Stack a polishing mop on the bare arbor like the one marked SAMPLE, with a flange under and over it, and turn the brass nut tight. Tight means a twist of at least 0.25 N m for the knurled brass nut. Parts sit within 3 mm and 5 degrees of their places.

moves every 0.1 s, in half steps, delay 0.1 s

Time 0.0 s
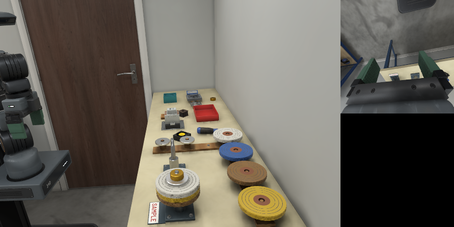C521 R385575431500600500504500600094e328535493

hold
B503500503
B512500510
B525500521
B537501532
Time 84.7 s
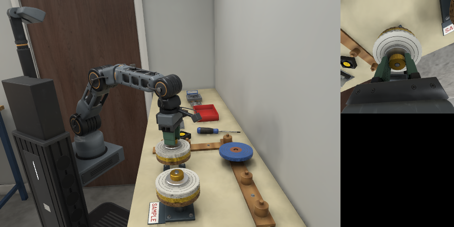C521 R494603452500600500460500408041e428554504

hold
hold
hold
R502500502500454500500
R500500502500408500500
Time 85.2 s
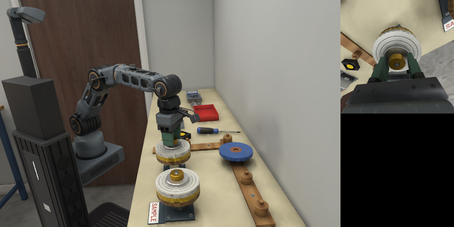C521 R494603452500600500457500410046e428554504

R500500500500388500500
R500500498500386500500
R500500498500386500500
R500500500500386500500
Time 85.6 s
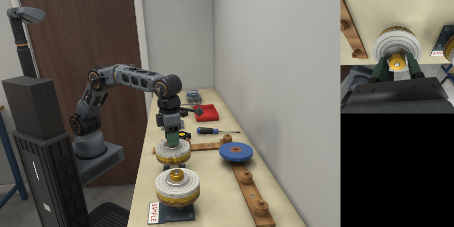C521 R494603452500600500528500404046e428554504

R498500500500386500500
R500500500500386500500
R500500500500386500500
R500500500500386502500
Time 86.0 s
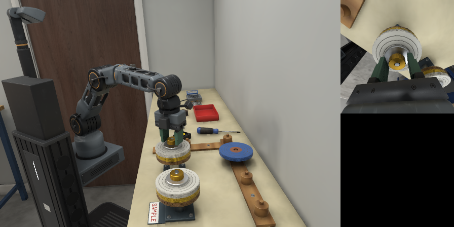C521 R494603452500600500590500456046e428554504

R500500500500386502500
R500500500500384500500
R500500500500386500500
R500500500500386500500
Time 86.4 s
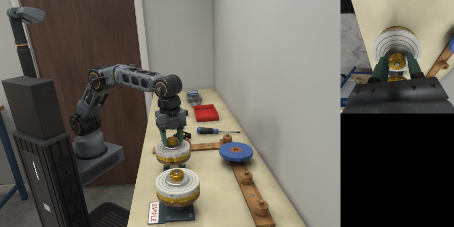C521 R494603452500600499593500537046e428554504

R500500500500386500500
R500500500500386500500
R500498500500386500500
R500500502500386500500
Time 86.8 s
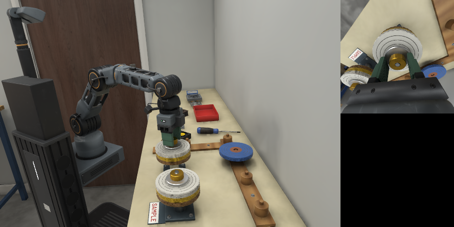C521 R494603452500600500535500593046e428554504

R500500502500386502500
R500500500500386502500
R500500500500386500500
R500500500500386500500
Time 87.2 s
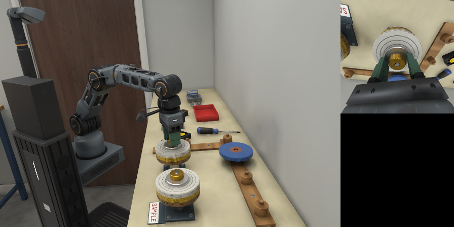C521 R494603452499600499455500589046e428554504

R500498500500384500500
R500500500500384500500
R500500500500386500500
R500500500500386500500
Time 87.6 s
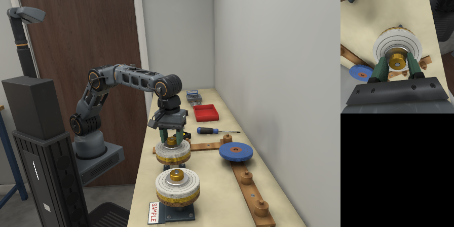C521 R494603452500600500404500526046e428554504

R500500500500386500500
R500500500500394500460
R500500500500428500460
R500500500500468500460
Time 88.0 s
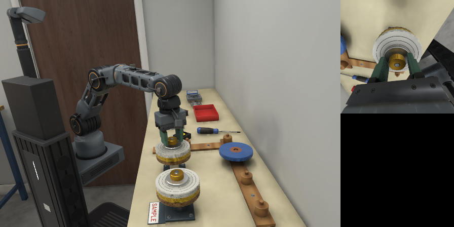C521 R494603452500600500414500448046e428554504

hold
R500500500500498500460
hold
hold
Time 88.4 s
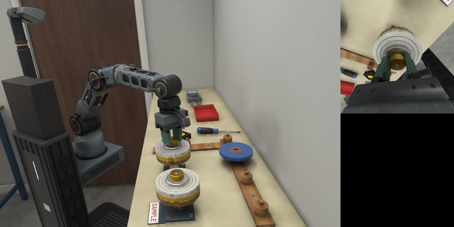C521 R494603452500600500423500436036e428554504

hold
hold
R500500500500546500500
R500500500500594500500
R500500500500614500500
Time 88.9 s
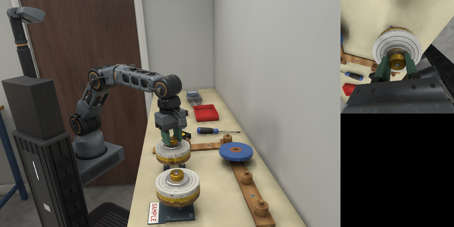C521 R494603452500600500411500454036e428554504

R500500500500614500500
R500500500500614500500
R500500500500614500500
R500500500500614500500
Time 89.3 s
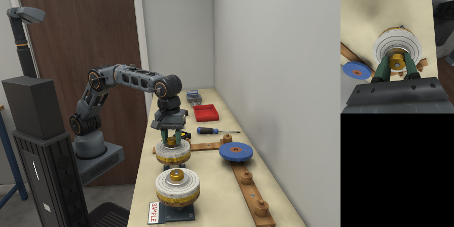C521 R494603452500600500406500535036e428554504

R500500500500614500500
R500500500500614500500
R500500500500614500500
R500500500500616500500
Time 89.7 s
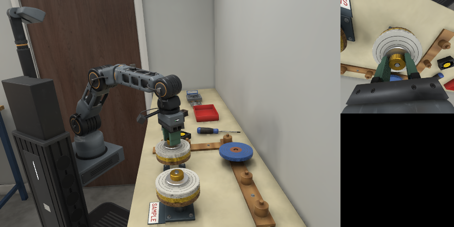C521 R494603452500600500462500593036e428554504

R500500500500616500500
R500500498500614500500
R500500498500614500500
R500500498500614500500
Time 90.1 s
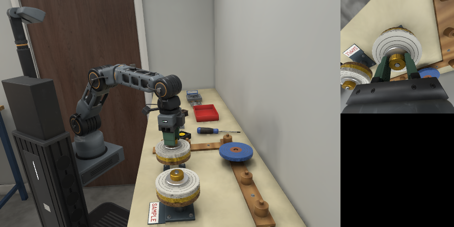C521 R494603453500600500543500590036e428554504

R500500498500614500500
R500500498500614500500
R500500498500616500500
R500500498500616500500
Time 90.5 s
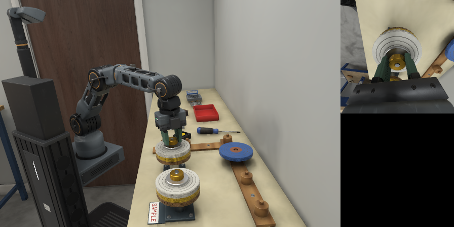C521 R494603453500600500596500529036e428554504

R500500498500614500500
R500500498500614500500
R500500498500614500500
R500500498500614500500
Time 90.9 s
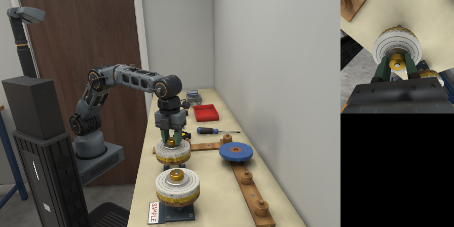C521 R494603453500600500586500449036e428554504

R498500498500614500500
R498500498500616500500
R498500498500616500500
R498500500500614500500
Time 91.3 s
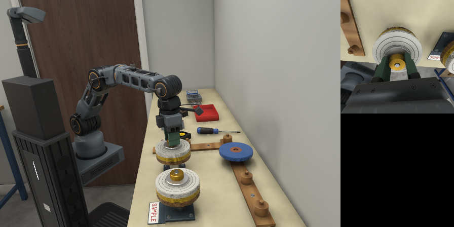C521 R494603453500600500519500402036e428554504

R498500500500606500510
R498500500500572502500
R498498500500534502500
hold
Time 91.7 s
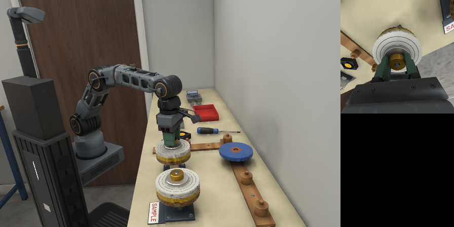C521 R494603452500600500458500409036e428554504

hold
hold
R502502500
hold
hold
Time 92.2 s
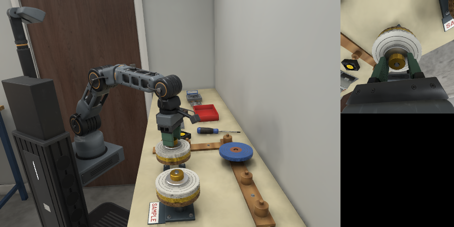C521 R494603452499600500456499410046e428554504

hold
R500500502500454500500
R498500500500408500500
R498498500500388500500
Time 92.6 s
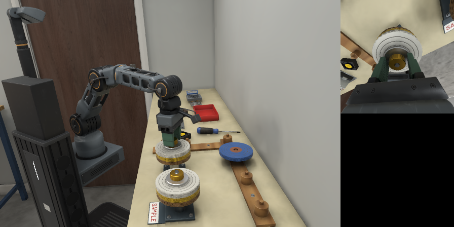C521 R494603452499600500468499405046e428554504

R500498498500386500500
R500500500500384500500
R500500500502386500500
R500500500502386500500
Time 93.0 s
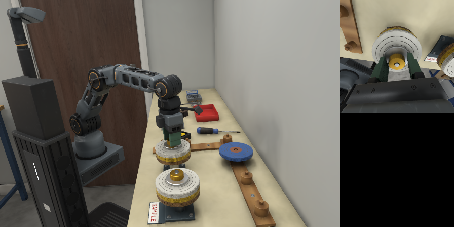C521 R494603452499600499547500412046e428554505

R500500500500386500500
R500500500500386500500
R500500500500386500500
R500500500500386500500
